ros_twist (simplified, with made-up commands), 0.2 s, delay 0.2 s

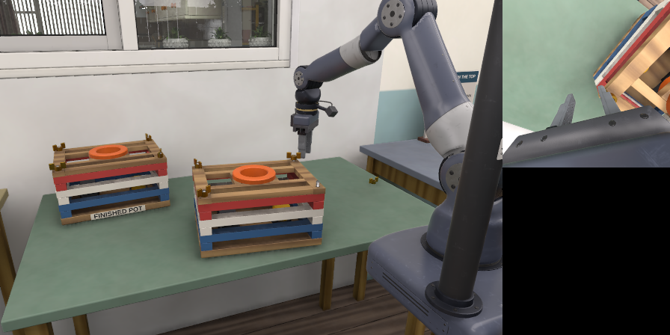R 549 125 188, 0 1 -100, -71 71 0, 46. Base. Camera -453 674 549, 88 -33 -34, -35 -94 0

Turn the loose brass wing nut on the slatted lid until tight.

twist: {linear: {x: 0.032, y: 0.106, z: 0.002}, angular: {x: -0.01, y: -0.01, z: 0.45}}
gripper: {position: 0.046}
cmd_vel: {linear: {x: 0.000, y: 0.000}, angular: {z: 0.00}}
